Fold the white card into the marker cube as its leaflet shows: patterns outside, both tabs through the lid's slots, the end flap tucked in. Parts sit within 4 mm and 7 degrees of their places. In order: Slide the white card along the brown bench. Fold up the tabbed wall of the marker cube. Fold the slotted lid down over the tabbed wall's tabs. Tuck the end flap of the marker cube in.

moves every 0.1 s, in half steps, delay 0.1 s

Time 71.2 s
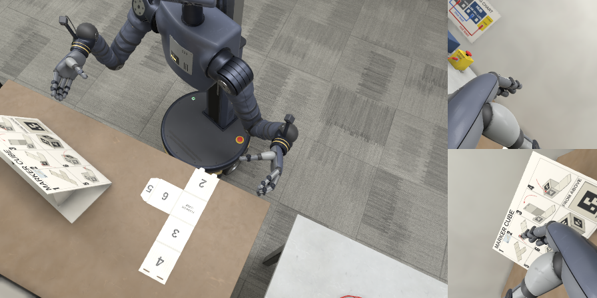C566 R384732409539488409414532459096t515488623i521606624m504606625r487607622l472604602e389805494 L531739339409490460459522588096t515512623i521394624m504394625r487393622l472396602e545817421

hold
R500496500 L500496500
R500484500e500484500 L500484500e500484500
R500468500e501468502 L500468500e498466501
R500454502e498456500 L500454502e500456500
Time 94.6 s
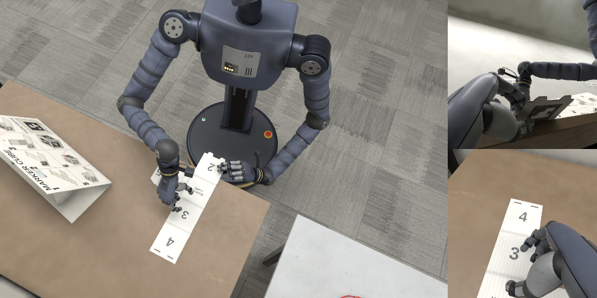C566 R477782328548587493445524420032t515512625i515577626m506543575r490540566l479539560e425767413 L509800364401500487500600500012t515468624i524441625m507440625r490460566l478461560e605791417

R459486482507516469500t500504499i501489498m500500498r500500499l500500499 L500498500t500496500i500505500m500505500
R459486482507518469500t500503500i500499500m500501500r499500500l499500500 Lt499496500i500505500m500505500
R461486483507518469500t500506500i500495499m500500499l500500499 Lt499496500i500504500m500504500
R465486482507518469500t500502501i500504501m500500501r500500501l500500501 Lt500496500
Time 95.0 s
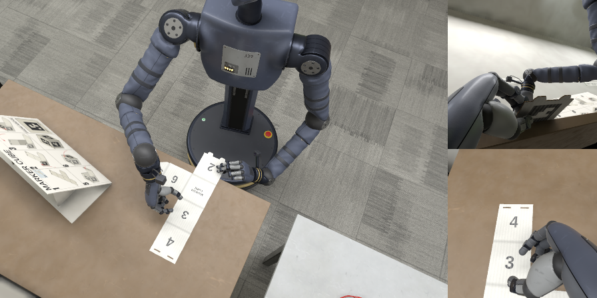C566 R468779324567574490444542429023t515518624i515569625m506543573r490540565l479539559e424767415 L509800364401500487500600500001t515463624i524447626m507447625r490460566l478461560e605791417

R470488481507518469500 Lt502486495i498507497m499506497r500500498l501500499
R478492481507518469500 Lt504471486i496515493m498513492r500500497l501500497
R485492478507518469500 L500496498498500501500t506461476i494520489m497519487r500500497
R491492477507518469500 L503488497490496508500r500500497l501500497
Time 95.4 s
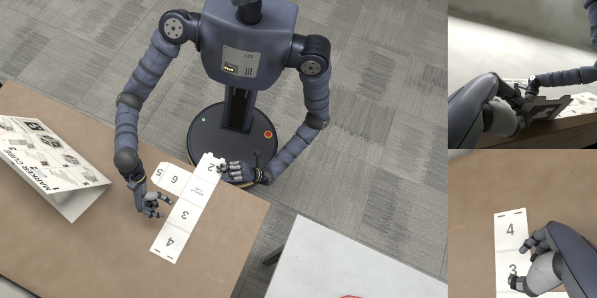C566 R462776319581556484447559439023t515520625i515573626m506543574r490540566l478539560e424768416 L509800364401500487500600500000t515460624i525449625m507449625r490460565l479461559e605791417

R495492476507518469500 L505480497480494516500t505462477i492520490m497520488r500500497
R495494478509518469500 L505478495475494521500r500500497l501500498
R495494478509516469500 L506480493474494523500t506463478i493521489r500500497l500500498
R495494476507518469500 L506482493472492522500
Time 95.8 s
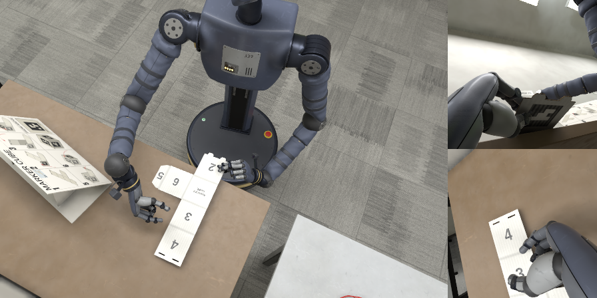C566 R461773314589537475455574450023t515520625i516573626m506543574r490540566l478539560e427769414 L510796363402488484490599487000t515459623i524449626m507449625r490460561l479461555e601792415

R495494476507518469500 L505484495472492522500r500499497l500500498
R495494478507518469500 L503488495477494519500
R497492479507518469500 L501492496485498513500
R497494479507518469500 L500494498492500506500m498520487r499499499l500499499
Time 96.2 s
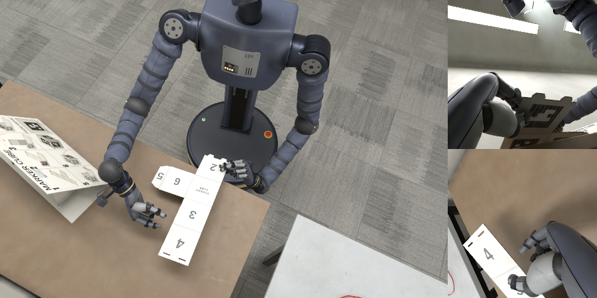C566 R460771308592516464469586459023t515520625i516573626m506543574r490540566l478539560e431770412 L511792361407469483475591468000t515459623i524449626m506449625r490460558l479461553e594793411

R497492477507516469500
R499492479507516471500
R498492481506516473500 Lm498520487r500499499l500499499
R499496485507512479500
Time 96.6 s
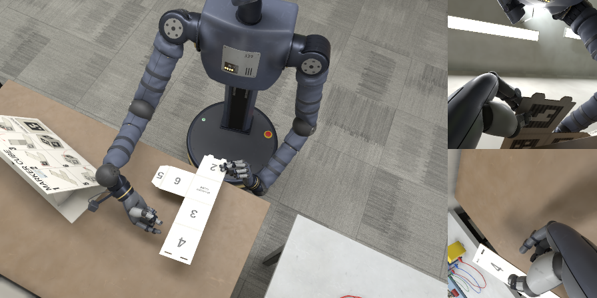C566 R459768303588497453485593467023t515520625i516573626m506543574r490540566l478539560e435772410 L511791361408465484473589465000t515459623i524449626m506449625r490459557l478460552e592793410

R498496489503508486500
R499498496e498500501
hold
hold
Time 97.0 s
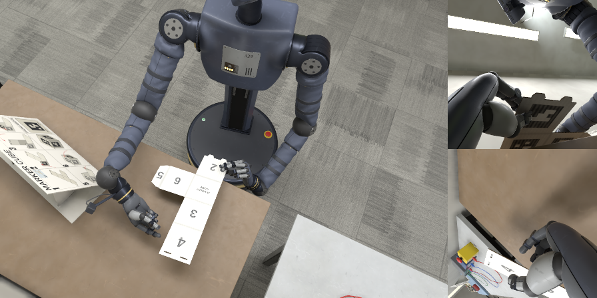C566 R459768300584489447494595471023t515520625i516573626m506543574r490540566l478539560e437772409 L511791361407466484473590465000t515459623i524449625m506449625r490458556l478459551e592793410

hold
R510500494502500500500t500506500i499495500
R519502488t500507500i499494500
R529502480502500499500t500507500i500494500
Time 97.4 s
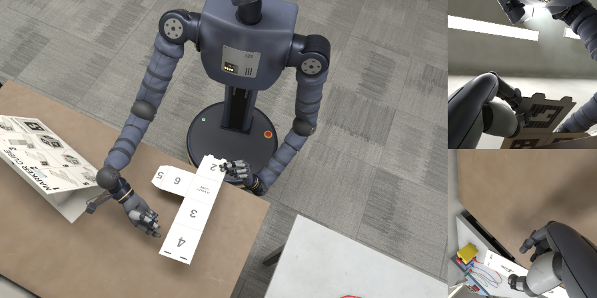C566 R459768300584489447494596471021t515521625i515572626m506543574r490540566l478539560e437772409 L511791361407466484473590465000t515459623i524449625m506449625r490458556l478459551e592793410

R533504475504500499500t500506500i501493500
R533502475t500506500i501493500
R527502480504502501500t500506500i500493500
R517502490t500506499i500493499
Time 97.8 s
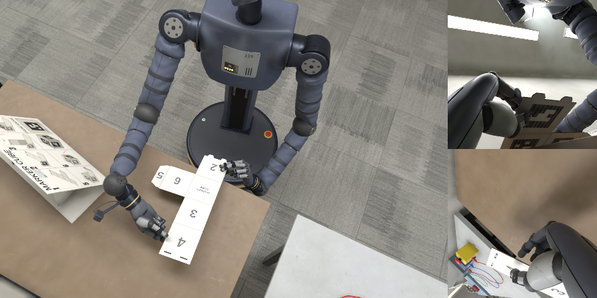C566 R466768295584490447494596473008t515530625i516563626m506543574r490540566l478539560e441770405 L511791361407466484473590465000t515459623i524449625m506449625r490458556l478459551e592793410

R505498497500500500500t500506499i501493499 Li493522488r500499499l500499499
R500500500t500506500i501494500
hold
R500500500t500504500i501495500
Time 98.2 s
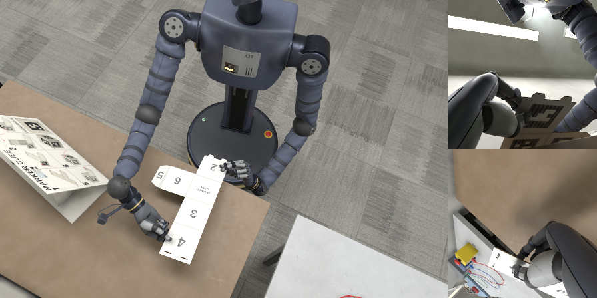C566 R468769294584491447494596474000t515537624i516555625m506543574r490540566l478539560e442769403 L511791361407466484473590465000t515459623i524449626m506449625r490457556l478458551e592793410

Rt500502499i500497499
Rt500508497i501492497m500500499r500500499l500500499
R500498500t501514494i502487494m500500497r500500497l501500497
R500494502496500501500t502520492i503486493 L500498500504498499500
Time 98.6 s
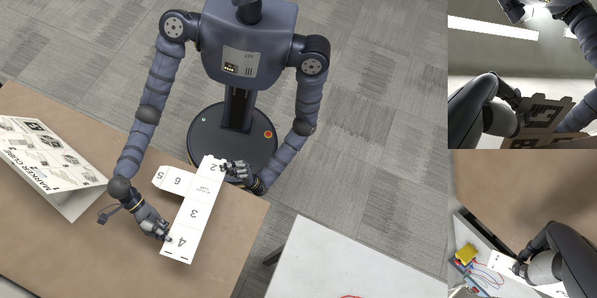C566 R468769293584491447494596474000t515538625i517551625m506543574r490540566l478539560e442769403 L511791361407466484473590465000t515459623i524449626m506449625r490457555l478458550e592793410

R501486504487498503500i502488494m500500497r500500497l501501497 L500496502511498496500
R502476509478496505500m500500497r500500497l501501497 L501492502518500492500
R501466513470496507500t501516494i501485493m500500497r500500497 L501488502525500489500
R505464515465496510500m500500497r500500497l500500498 L501488502529498488500
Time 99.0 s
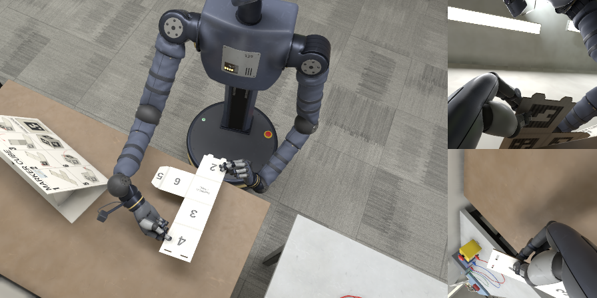C566 R468765294585488449492594465000t515541624i516552625m506544570r490540562l479540556e442771405 L511790361406470481476593472000t515459623i524449625m506449625r490457555l478458550e595793413

R506464518465494510500 L500488500531498489500
R506466520465494510500m500500497r500501497l500500498 L500488500531500489500
R505466522465494510500 L500486500531500489500
R507468524465494510500m500500497l500501498 L500486498532500487500
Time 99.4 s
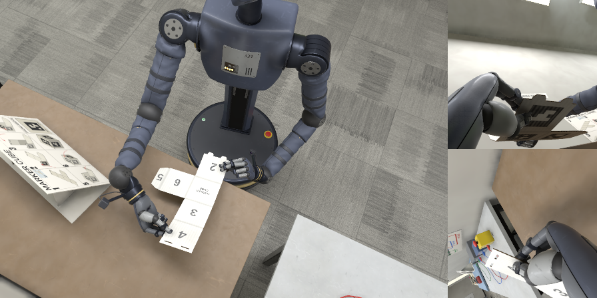C566 R469757298588483456487580442000t516541624i519552625m506544567r490540559l479540554e442775409 L511788361404484475485599494000t515459623i524450625m507449625r490457555l478458550e603792421

R510470527465494510500 L499486496530500486500t506463479m497521486
R510472529466494513500t502515494m500501498r499501499 L499488496529500488500
R510474529466494513500 L499488496531500489500
R510478529466494513500m500501499r500501499l500501499 L497488495532500487500
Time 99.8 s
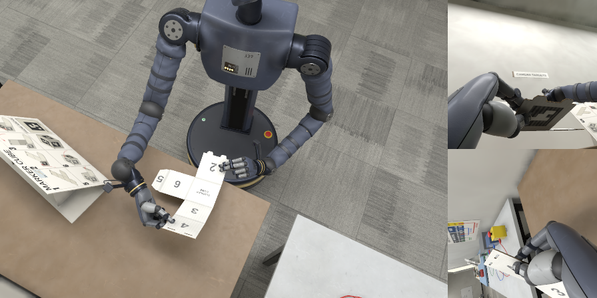C566 R471751304592481465483561423000t516541624i519552625m506544564r490541557l478541552e443778414 L511786360404500474495598517000t515460623i524450625m507449625r490457555l478458550e611790426

R512484529467494511500 L497488493532500487500
R510490527469494511500 L498488489532502487500
R509498525469494511500r499502499 L498490489532502487500
R507500524468494513500 L496492489534502485500
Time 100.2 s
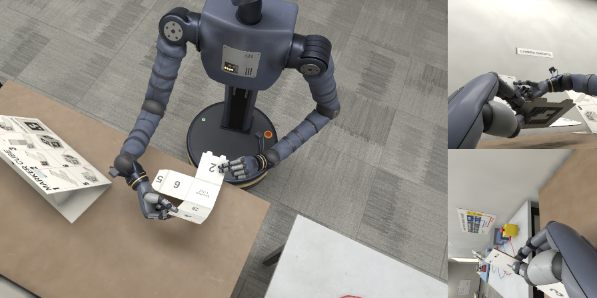C566 R474747311595482474482539410000t516541624i519552625m506545563r490542556l478542551e444782418 L510784359404516476505592540000t515460624i523450625m507449625r490457555l478458550e617787427

R507502524468494513500 L496494489534502485500
R507504524470494514500e494506519 L497492487534502485500
R509508525470494514500e485504521 L495492485534502485500
R508508527470494514500e494506519 L493494484534502485500
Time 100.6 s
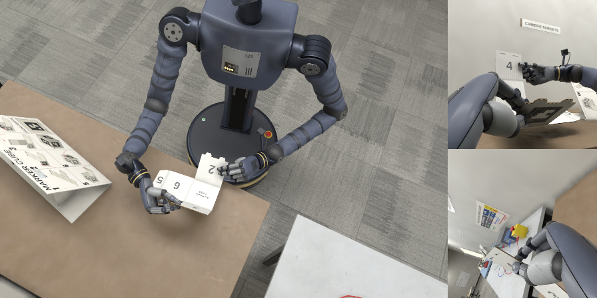C566 R475748317597487481483515403000t517540624i519552625m506545563r489543556l478542551e445784422 L509783356406531484515577562000t514460624i523451625m507449625r490457555l478458550e623784423

R508510527470494514500 L494496482534502487500
R508510527468494513500 L496496481534502487500
R508512527470496516500 L496498481534504485500t507462478i494520489
R509514525470496516500e501508515 L494498482534504485500
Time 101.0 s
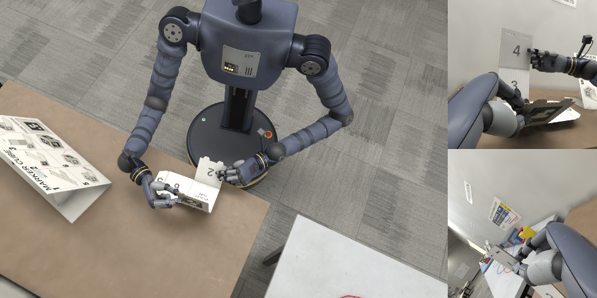C566 R477750323599494487487490401000t517540624i519552625m506545563r489543556l478542551e445786426 L508782353410543495523557579000t514460624i523451625m507449625r490457555l478458550e626780414

R509516525470496516500e490504516 L494500480534502487500
R507520524470496516500e499504514 L494500480534502487500
R507520524467496517500 L494500480534502487500
R509522523467496517500e506506508 L494502480534502487500
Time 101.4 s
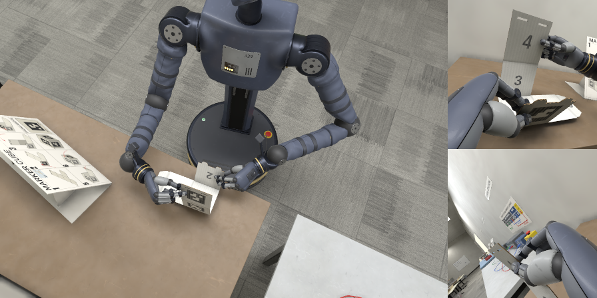C566 R479754328599504490492467406000t517540624i519552625m506545563r489543556l478542551e445787429 L507783349415551510530532590000t515460624i524451625m507449625r490457555l478458550e627774401

R508524520467496517500e491502510 L495506478533500489500e495468443
R506524520467498519500e493502511 L493506478533500489500e492470447
R506524520467498519500 L493508478534500487500
R508526520467498517500 L494508480531500489500
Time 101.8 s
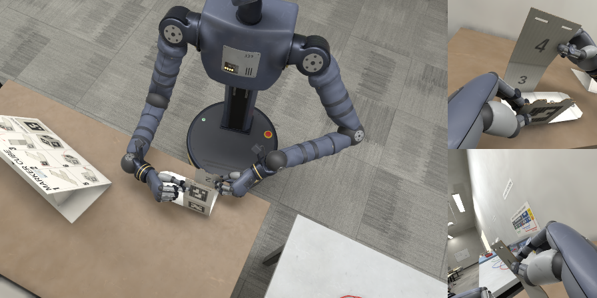C566 R481760333598515490500444417000t518539624i519552625m506545563r489543556l478542551e446788432 L506784345419554524532506595000t514460624i524451625m507449625r490457555l478458550e626768389

R508526518467498517500 L496506483527500492500
R507524516469500518500e491500510 L496504489515500495500
R505518513467502517500t501518493e483498510 L499504494507500497500
R503518513467502517500 L500504498
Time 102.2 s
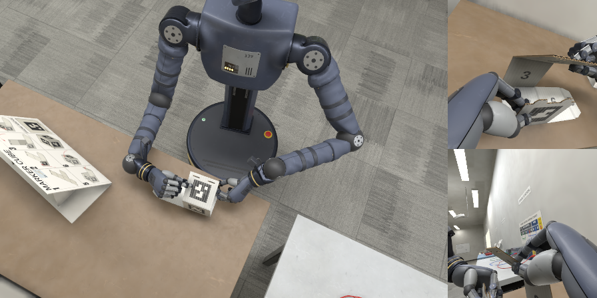C566 R482765337596524485509426433000t517539624i519551625m506545563r489543556l478542551e447789433 L505785342423554534531486594000t515460624i524451625m507449625r490457555l478458550e623765382

R505518513468502515500 L500506498
R504518511466504513500
R504518509466504513500t503517493e504504507
R503514507473504510500e492500508
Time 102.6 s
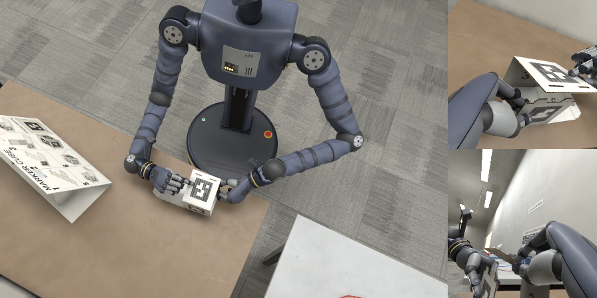C566 R483769339592530476516413454000t517539624i519552625m506545563r489543556l478542551e448790435 L504785342423553534531485594000t515460624i524451625m507449625r490457555l478458550e622765382

R501510504482502508500e490498506
R501506502e495500503
R500502500498500501500e498500501
hold
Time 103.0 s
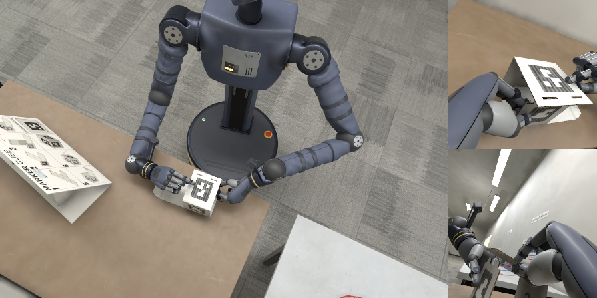C566 R483771340590531470521408467000t517539624i519552625m506545563r489543556l478542551e447790436 L504785342423553534531485594000t515460624i524451625m507449625r490457555l478458550e622765382

hold
R500504500 L501504502496500501500
R500506500 L503504505491502502500
R500506500 L503504507489502502500
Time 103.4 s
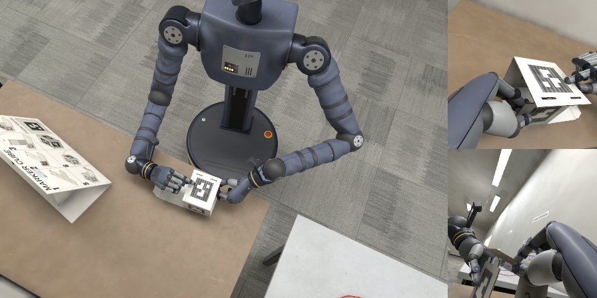C566 R483772340590531470521408467000t517539624i519552625m506545563r489543556l478542551e447790436 L505785342422554533531487594000t515460624i524451625m507449625r490457555l478458550e623765382

R500506500 L503504507491500502500
Lt507462478i494519490m497521486
hold
L500504500498500500500
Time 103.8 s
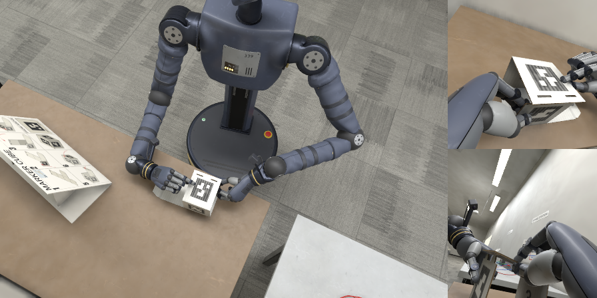C566 R483773341590531470521408467000t517540624i519552625m506545563r489543556l478542551e447790436 L505785343422554531532492594000t515460624i524451625m507449625r490457555l478458550e624765384

Rt504518493
R500500500
hold
hold
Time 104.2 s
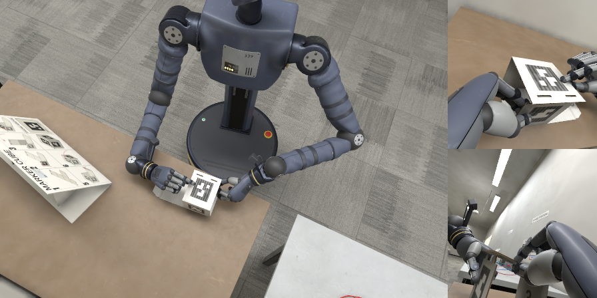C566 R483772341590531470521408467000t517540624i519552625m506545563r489543556l478542551e447790436 L505785343422554531532492595000t515460624i524451625m506449625r490457555l478458550e624765384

hold
R500504502
R501506502
R500508500
R500510500
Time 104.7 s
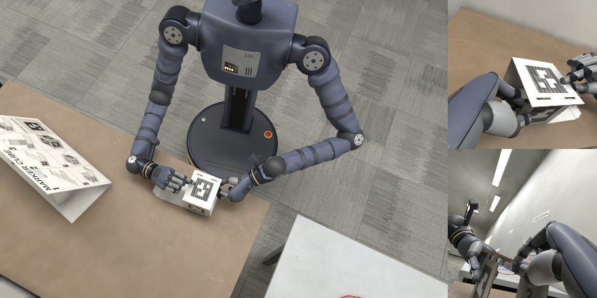C566 R484773341590531470521408467000t517540624i519552625m506545563r489543556l478542551e447790437 L505785343422554531532492595000t515460624i524451625m506449625r490457555l478458550e624765384

R500510500
R500510500
R500510498t505518493
R500510498501502502500
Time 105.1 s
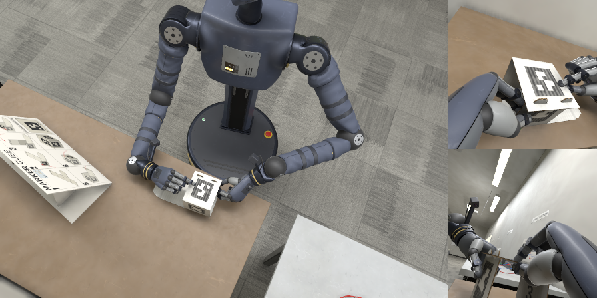C566 R484775341590531470521408467000t517540624i519552625m506545563r489543556l478542551e448790437 L505785343422554531532492595000t515460624i524451625m506449625r490457555l478458550e624765384

hold
Rt505516494i500483493
R500508498
hold
Rt501495500i498495498m499497500r500498501l501499502
Rt501492501i499503501
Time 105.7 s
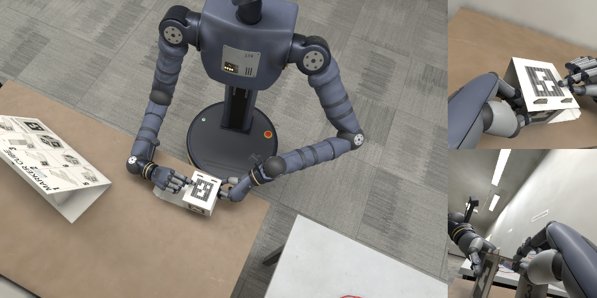C566 R483775341590532469521408467000t518541624i521554626m506545563r489543556l478542551e448791437 L505785343422554531532492595000t515460624i524451625m506449625r490457555l478458550e624765384

Rt502491501i499503501
Rt501490501i499503500m500498501r500498501l501499501
R502504499500498500500t499490500i498503500
R502502499t498490500i499503500r500498501l501499501
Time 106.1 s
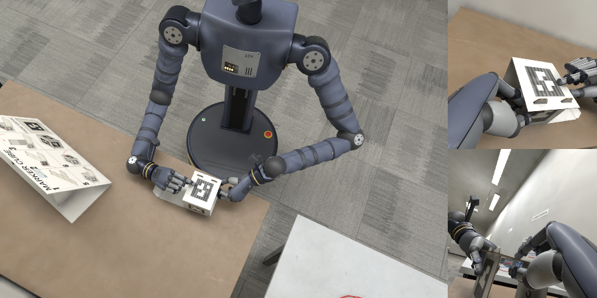C566 R483776341590532469521408466005t519530625i519559627m506541563r490540558l479540553e448791438 L505785343422554531532492595000t515460624i524451625m506449625r490457555l478458550e624765384

Rt498490500i500503500r500498501l501499501
Rt498490500i501503500l501499501
Ri501503500l501499501
Ri501503500
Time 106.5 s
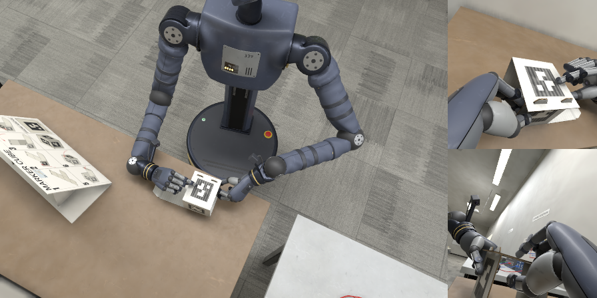C566 R484776341590532470521408466019t517518625i519563627m506541564r490538559l479539554e448790437 L505785343422554531532492595000t515460624i524451625m506449625r490457555l478458550e624765384

Rt499499500i501503500
Ri501503500
Ri500503500
R498500501i500503500 L500506500
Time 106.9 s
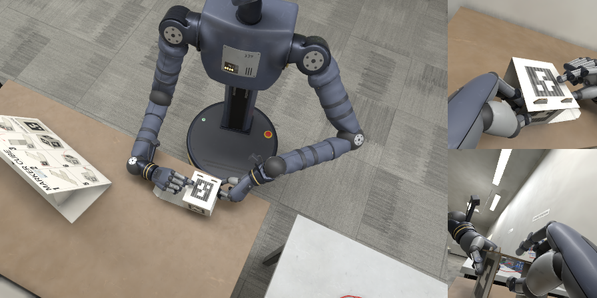C566 R484776341590532470521408467023t516516625i520567627m506541564r490538559l479538554e448790437 L505785343422554531532492595000t515460624i524451625m506449625r490457555l478458550e624765384

R489500504i500503500
R475500509500502500500i500503500
R460500513502504500500i500503500 L500508500
R449498517503508503500i500503500
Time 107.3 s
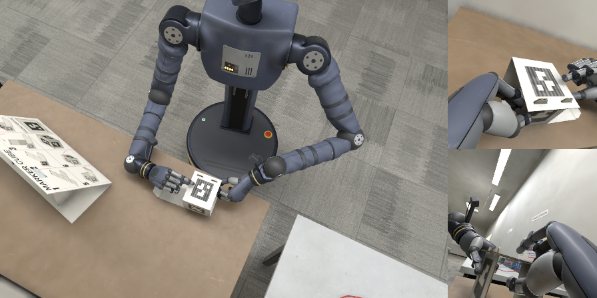C566 R480776342589532469521408466025t516516625i520571627m506541564r490538559l479538554e447790438 L505785343422554531532492594000t515461624i524451625m506449625r490457555l478458550e624766384

R451498515507514506500i500503500 L500510500
R458498513510522510500i500503499
R464496512513528513500i500503499
R467496511515530514500i501503499
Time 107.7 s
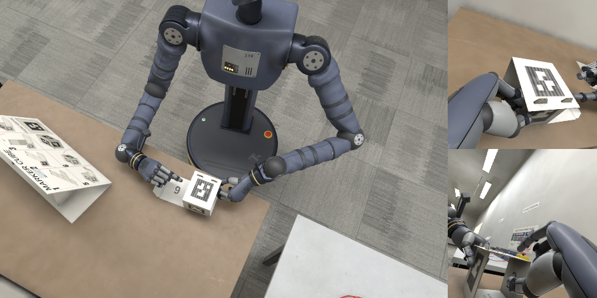C566 R470776346583540460522412458027t516516625i520574627m506541564r490538559l479538554e442790446 L505785343422554531532493594000t515461624i524451625m506449625r490457555l478458550e624766384

R467498511515532514500i501503499
R467498509515532516500i500504499
R467498509515530516500i500505500e465484554
R467498509515530516500i500506500
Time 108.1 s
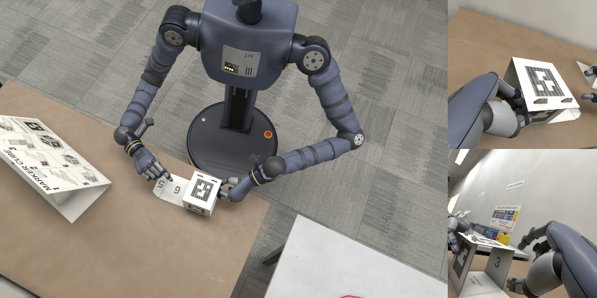C566 R462775348566554447519420443029t516516625i521579626m506541564r490538559l479538554e438789458 L505785343422554531532493594000t515460624i524451625m506449625r490457555l478458550e624766384

R464504512515532516500i500506500 L502508499501500502500
R462510514515532514500 L504508499503500505500
R460516515515532514500 L507506497503500507500
R460520515513530515500e500492537 L507504497504500509500
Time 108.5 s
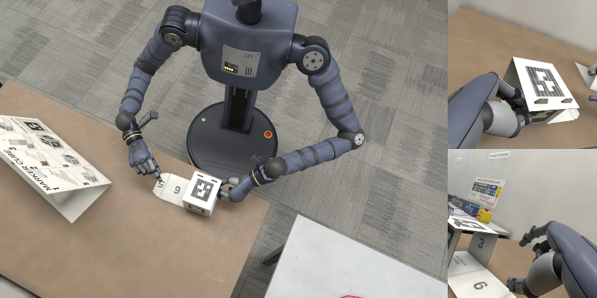C566 R453777350546567441513430430032t516516625i521585626m506541564r490538559l479538554e430784469 L505785343420551532532492594000t515460624i524451625m506449625r490457555l478458550e624765384

R469530511513528515500e522506528 L509504498506500512500
R480540508513526513500 L511502496505500513500
R489538504510520509500 L509500498503500513500
R496530501505512505500 L507500497502498511500
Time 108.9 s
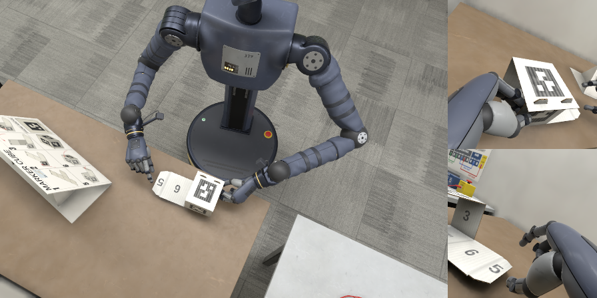C566 R446785353527576441504438422032t516516625i521586626m506541564r490538559l479538554e434785476 L507785342416543533533492594000t515460624i524451625m506449625r490457555l478458550e627764385

R500518500 L504500499503498507500
R500506500501502502500 L502500500501500502500
L500500500
hold
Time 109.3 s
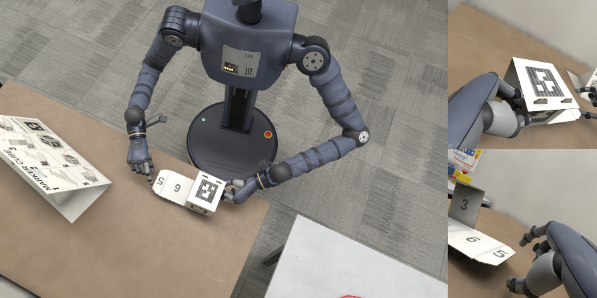C566 R446788353523577441502439421032t516516625i521586626m506541564r490538559l479538554e438787476 L507784342414539533533492594000t515460624i524451625m506449625r490457555l478458550e628763386

R504500499
R515502495503498505500
R527504492506498510500
R540504487511496515500
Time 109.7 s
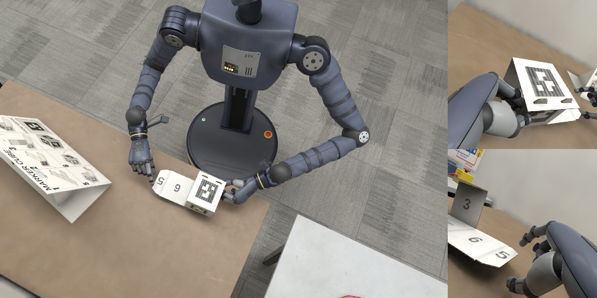C566 R448788352521579442504440420032t516516625i521586626m506541564r490538559l479538554e439787475 L507784342414539533533492594000t515460624i524451625m506449625r490457555l478458550e628763386

R547504484514496518500 L498500501500500498500
R536506486515494522500 L495502503497500493500
R521506490518494527500 L493504503496500489500
R512508493520494529500 L491504502495500487500
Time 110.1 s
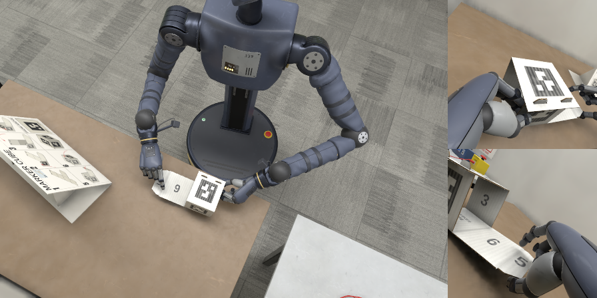C566 R456790349511587452516451414032t516516625i521586626m506541564r490538559l479538554e443791467 L507784342415542533533492594000t515460624i524451625m506449625r490457555l478458550e627764386

R510508492522494530500t499500499 L491506502495500485500
R510510492522494528500t499501498 L493508503495500485500
R510510492522496528500t500501498 L493510503497500487500
R508508492522502528500 L496510501498500491500
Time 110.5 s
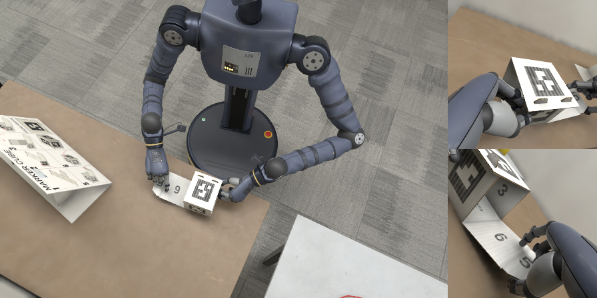C566 R457792349493594467528470409032t515516624i521586626m506541564r490538559l479538554e440790457 L505785343420552531532493595000t515461624i524451625m506449625r490457555l478458550e625766385

R504504491523510526500t500501500
R506504491523512526500t500502501
R507506489523512526500t500505502i500499500
R512508491520508529500t500505502
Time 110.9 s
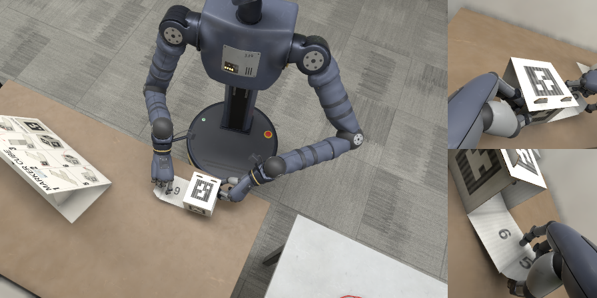C566 R457793348472595484526492404033t514515624i521586626m506541564r490538559l479538554e441790444 L505785343421554530531493595000t515460624i524450625m506449625r490457555l478458550e624766385

R519506490516504530500t500506501i501498499
R525502489510500521500
R527498488504500509500t500503499i502498500
R525498491
